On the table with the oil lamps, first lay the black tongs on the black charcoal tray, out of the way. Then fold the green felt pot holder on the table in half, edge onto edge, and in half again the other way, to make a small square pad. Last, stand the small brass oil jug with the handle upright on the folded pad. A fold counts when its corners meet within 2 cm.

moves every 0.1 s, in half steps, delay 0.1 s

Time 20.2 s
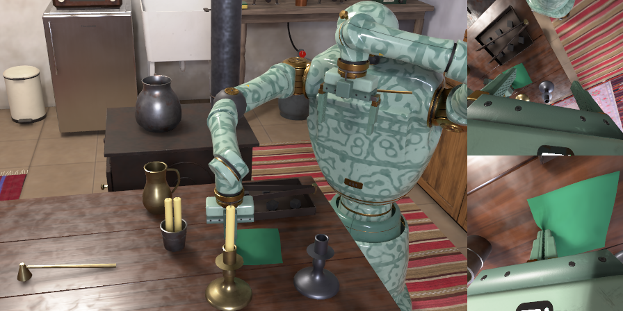C528 R502694503503600500600497503002e503629574 L568622525501600500583499444110e640582504

R526450502500500504500
R537448503
R543454504501500503500
R546466503501500503500
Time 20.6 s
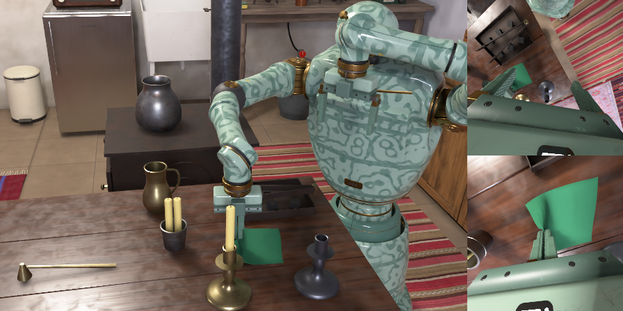C528 R507684503501600500600499503002e503622575 L568622524501600500583499444110e640581504

R532480503
hold
hold
hold
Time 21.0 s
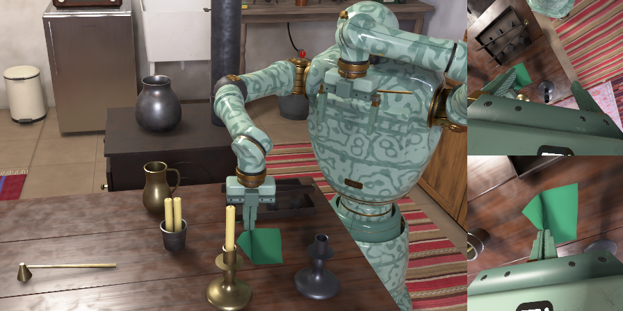C528 R512680503500600500600500503002e504620574 L568622524501600500583499444110e640581504

hold
hold
hold
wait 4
R526504502
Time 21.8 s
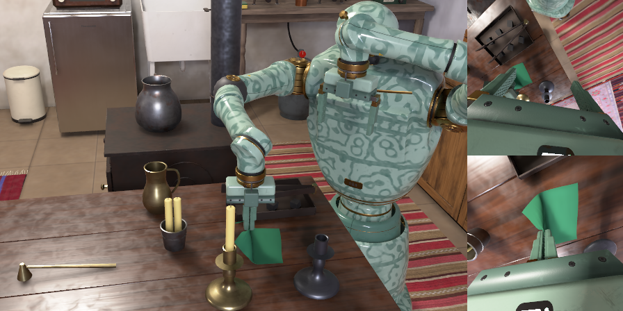C528 R512680503500600500600500503002e504620574 L568622524501600500583499444110e640581504

R548508503500502500500
R557516503
R555524504500502500500e505506496
R546536503500504500500
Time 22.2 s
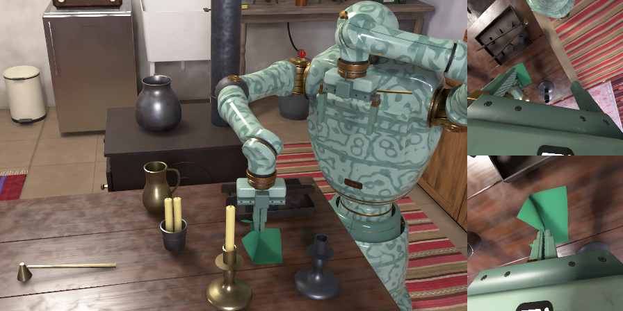C528 R521683504500600500600500502002e506620573 L568622524501600500583499444110e640582504

R538540501
R529540501500502500500
R520532501
R512518502
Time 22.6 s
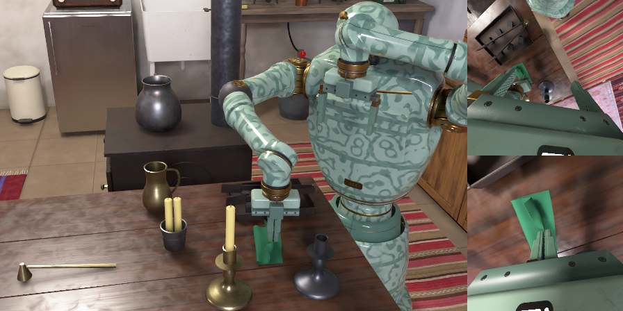C528 R528691504500600500600500500002e508624571 L568622524501600500583499444110e640582504

R506506501500500500523
hold
R502500501
hold
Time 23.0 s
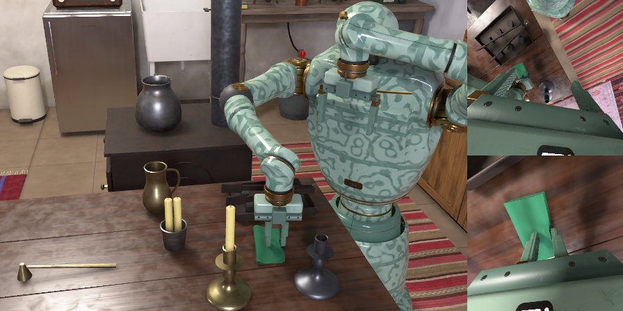C528 R529692504500600500600500500025e508624571 L568622524501600500583499444110e640582504

hold
hold
R502472501
R502446501500504500500
R503452499498516499500
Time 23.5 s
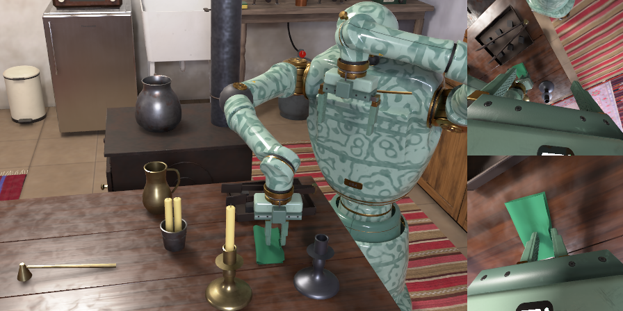C528 R529688504500600500600500500025e508621571 L568623524501600500583499444110e640582504

R504476500498530499503
R504486502500538500500
R502484501500538500503
R503482504500538500500
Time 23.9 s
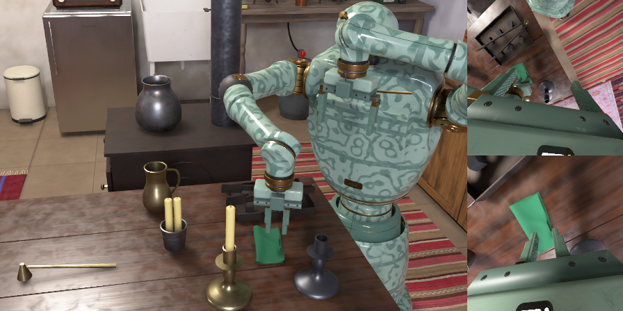C528 R529682504500600499597500477031e508616572 L568623524501600500583499444110e640582504

R502480505498538499500
R500480509498538499500
R497480514500538500503
R495484518500538500500
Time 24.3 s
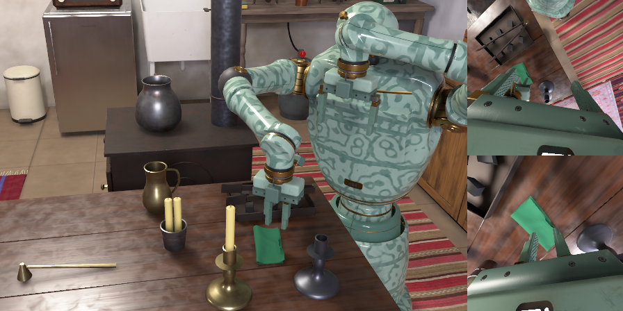C528 R528678505500600498587499451034e506611574 L568622524501600500583499444110e640582504

R496486521498538499500
R494490524498538499500e479474527
R495492527500538500500e482474527
R495494527500538500500e481484524
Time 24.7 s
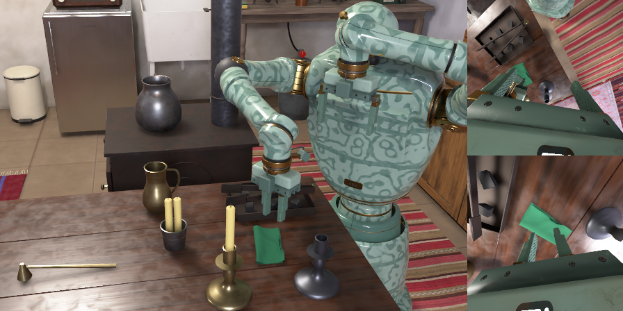C528 R527675510500600496569497428034e504605578 L568622524501600500583499444110e640582504

R494498524500538500500
R495500522498538499500
R495500522498538499500
R496500521500538500500
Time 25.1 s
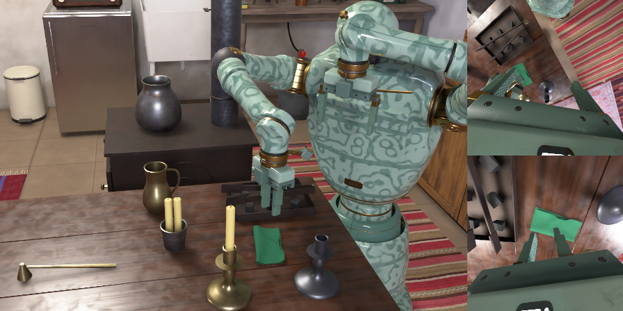C528 R525674514499600495549496413034e502602581 L568623524501600500583499444110e640581504

R495498518500538500500
R496500516498538499500
R497500514498536499500
R500500513500536500500
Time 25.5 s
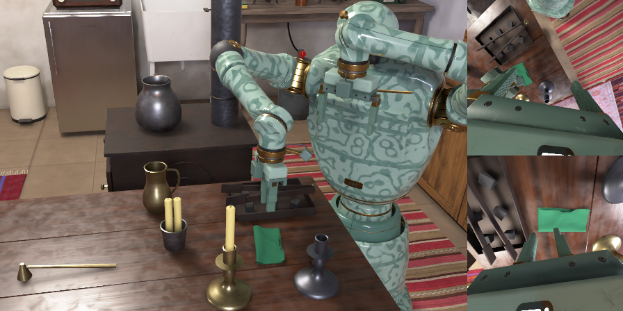C528 R524674518498600495522495403034e501598585 L568622524501600500583499444110e640581504

R501500512500536500500
R501500507500522500500
hold
R502500501500500500500
